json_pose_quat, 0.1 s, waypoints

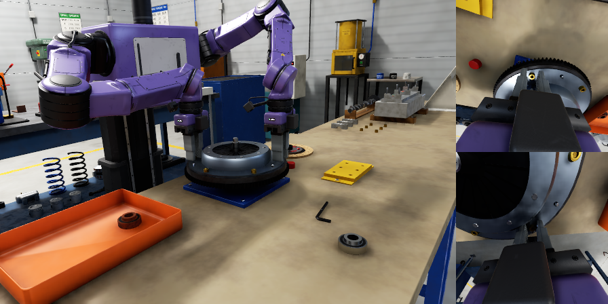R 299 -54 93, 0 0 -100, 11 -99 0, 22. L 509 70 93, 0 0 -100, 12 -99 0, 22. Base. Camera 983 -679 361, -64 72 -28, 76 65 -5
{"right": {"position": [0.299, -0.054, 0.093], "rotation": [0.001, -0.998, -0.056, 0.002], "gripper": 0.022}, "left": {"position": [0.509, 0.070, 0.093], "rotation": [0.001, -0.998, -0.060, 0.000], "gripper": 0.022}, "base": [0.000, 0.000, 0.000]}

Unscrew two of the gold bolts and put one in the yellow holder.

{"right": {"rotation": [0.001, -0.998, -0.057, 0.001], "gripper": 0.001}, "left": {"position": [0.509, 0.070, 0.094], "rotation": [0.000, -0.998, -0.060, 0.000], "gripper": 0.000}}
